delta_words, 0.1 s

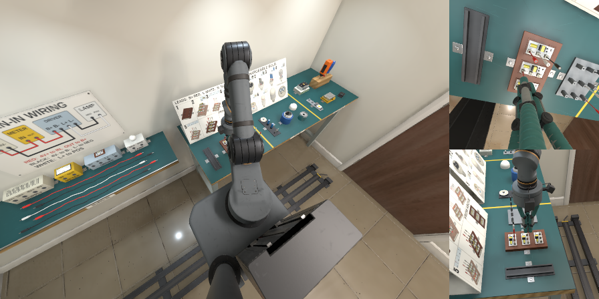R 30 796 547, 0 100 0, -4 0 100, 4. Camera 892, 0 85 53, 100 0 0

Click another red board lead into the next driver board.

R up 1 away 1 tipaway 0 close 4
